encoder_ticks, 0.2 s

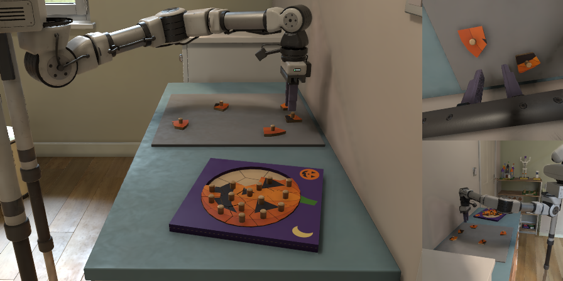R joints -24 100 88 71 81 95 147, 844 -130 862, -1 -1 -100, 25 97 -1, 32. Torso joints 507. Base. Camera 342 -1174 1229, 24 89 -38, 96 -26 -1
1774,3185,3054,2860,2965,3124,3717,32,507,0,0,2048

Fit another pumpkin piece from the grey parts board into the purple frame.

1759,3177,3064,2803,2980,3124,3804,32,507,0,0,2048
